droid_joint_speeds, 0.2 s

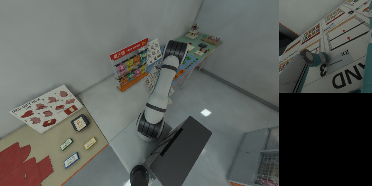R joints 66 46 86 14 59 40, 339 -495 226, 11 25 -96, -39 -88 -27, 0, tips 0 -6 145, 100 -33 140, 6 7 147, -5 7 148, -100 -33 140. Torso joints 804. Base. Camera -6 134 959, 42 -39 -82, -68 -73 0

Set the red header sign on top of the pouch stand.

[-0.07, -0.18, 0.14, 0.01, 0.02, 0.07, 0.92, 0.000, 0.000, 0.000, -0.023, 0.007, 0.011, 0.000, 0.000, 0.000, 0.000, 0.000, 0.000, 0.000, 0.000, 0.000, 0.000, 0.000, 0.000, 0.00]
